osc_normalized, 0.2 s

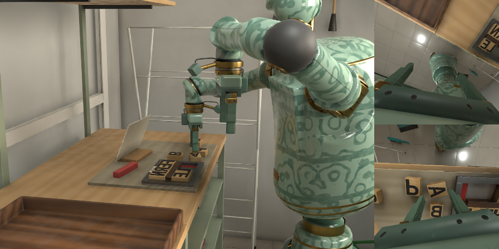R 381 -281 68, -1 -1 -100, -3 100 -1, 60. L 332 185 254, 0 0 -100, 0 -100 0, 110. Camera 485 1246 494, -5 -97 -22, -100 5 0

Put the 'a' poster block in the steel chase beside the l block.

[0.001, 0.005, -0.007, 0.000, 0.000, 0.000, -0.09, 0.000, 0.000, 0.000, 0.000, 0.000, 0.000, -1.00]
